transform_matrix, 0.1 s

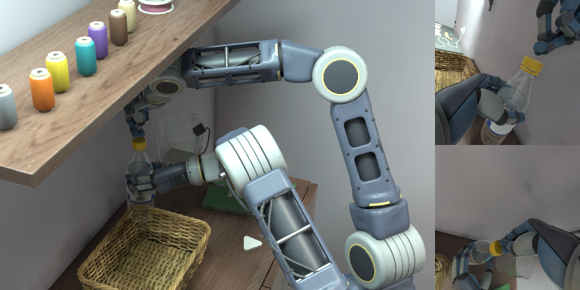R 759 -175 1034, 0 0 -100, 87 -49 0, 0, tips 10 49 97, 15 42 103, 4 32 98, -8 34 53. L 759 -179 930, 93 -22 -29, -22 -97 2, 53, tips 10 -6 104, 18 -71 105, 4 -72 105, -10 -73 102. Camera 176 841 1755, 31 -78 -54, -93 -37 2
right matrix: 0.492 0.870 0.002 0.759 0.870 -0.492 0.004 -0.175 0.004 -0.001 -1.000 1.034; gripper: 0.000; thumb: 0.010 0.049 0.097; index: 0.015 0.042 0.103; middle: 0.004 0.032 0.098; ring: -0.008 0.034 0.053
left matrix: 0.283 -0.224 0.933 0.759 -0.049 -0.974 -0.219 -0.179 0.958 0.016 -0.287 0.930; gripper: 0.053; thumb: 0.010 -0.006 0.104; index: 0.018 -0.071 0.105; middle: 0.004 -0.072 0.105; ring: -0.010 -0.073 0.102

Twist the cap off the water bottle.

right matrix: 0.530 0.848 0.001 0.759 0.848 -0.530 0.004 -0.175 0.004 -0.002 -1.000 1.035; thumb: 0.014 0.058 0.089; index: 0.019 0.035 0.100; middle: 0.003 0.033 0.097; ring: -0.008 0.034 0.051
left matrix: 0.282 -0.225 0.933 0.759 -0.056 -0.974 -0.218 -0.178 0.958 0.009 -0.288 0.930; gripper: 0.038; thumb: 0.009 -0.047 0.093; index: 0.018 -0.049 0.102; middle: 0.004 -0.060 0.103; ring: -0.010 -0.067 0.101
